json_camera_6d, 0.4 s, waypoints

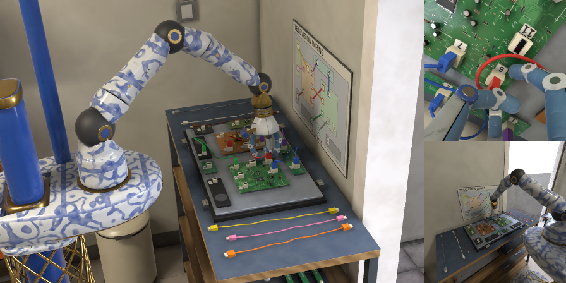R 184 51 1936, 14 92 38, -18 -35 92, 36, tips 0 23 117, 24 14 146, -24 14 147. Base. Camera 1053, -6 -87 -49
{"arm": {"position": [0.184, 0.051, 1.936], "rotation": [-0.974, 0.195, -0.118, -0.182, -0.351, 0.919], "gripper": 0.036, "thumb": [0.000, 0.023, 0.117], "index": [0.024, 0.014, 0.146], "middle": [-0.024, 0.014, 0.147]}, "base": [0.000, 0.000, 0.000]}

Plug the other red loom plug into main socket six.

{"arm": {"position": [0.184, 0.055, 1.939], "rotation": [-0.981, 0.157, -0.111, -0.161, -0.355, 0.921], "gripper": 0.015, "thumb": [0.000, 0.001, 0.136], "index": [0.024, 0.014, 0.146], "middle": [-0.024, 0.014, 0.147]}, "base": [0.000, 0.000, 0.000]}
